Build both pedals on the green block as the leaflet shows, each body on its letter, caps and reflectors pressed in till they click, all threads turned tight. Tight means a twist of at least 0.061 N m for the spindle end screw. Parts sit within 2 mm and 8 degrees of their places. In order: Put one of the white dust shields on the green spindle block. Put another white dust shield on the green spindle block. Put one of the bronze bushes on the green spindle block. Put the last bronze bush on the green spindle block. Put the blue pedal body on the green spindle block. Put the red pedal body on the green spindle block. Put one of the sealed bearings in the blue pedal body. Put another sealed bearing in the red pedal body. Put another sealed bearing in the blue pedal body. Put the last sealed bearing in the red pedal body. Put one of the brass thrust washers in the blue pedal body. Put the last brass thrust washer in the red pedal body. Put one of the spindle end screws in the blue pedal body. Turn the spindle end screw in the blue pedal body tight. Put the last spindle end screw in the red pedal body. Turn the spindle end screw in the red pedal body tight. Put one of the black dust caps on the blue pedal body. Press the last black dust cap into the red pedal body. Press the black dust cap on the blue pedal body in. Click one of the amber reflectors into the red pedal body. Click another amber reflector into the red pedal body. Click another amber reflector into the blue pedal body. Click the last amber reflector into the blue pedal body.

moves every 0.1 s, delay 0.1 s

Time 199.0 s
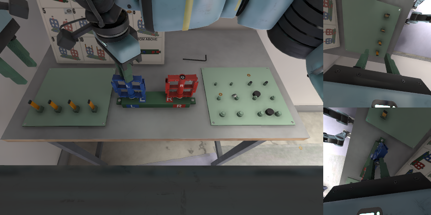C560 R476581320501600500436500577015e551526302 L419570315499600500500500400045e365529262 E500560

hold
R500502502
hold
R499501502
R499502502
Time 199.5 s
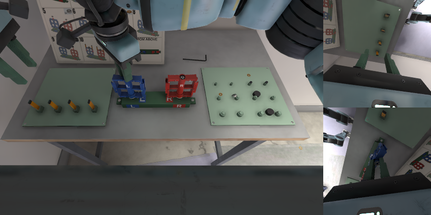C560 R475581321500600500436500577015e550526302 L419570315499600500500500400045e365529262 E500560

R500502502
R501502502
R501502503
R501501504500500500500
hold
